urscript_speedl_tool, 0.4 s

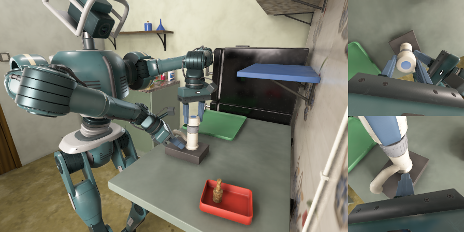R 28 359 618, 71 68 17, 23 -1 -97, 0. L 73 255 631, 1 100 -1, -93 0 -38, 47. Base. Camera 1308, 0 36 93, 100 0 0

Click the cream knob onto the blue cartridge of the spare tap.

speedl(in_tool([0.000, 0.000, 0.000, 0.00, 0.00, 0.00]), a=5) # right
rq_move(254) # right
speedl(in_tool([0.000, 0.001, 0.040, 0.00, 0.00, 0.00]), a=5) # left
rq_move(167) # left
set_base([0.000, 0.000, 0.000])
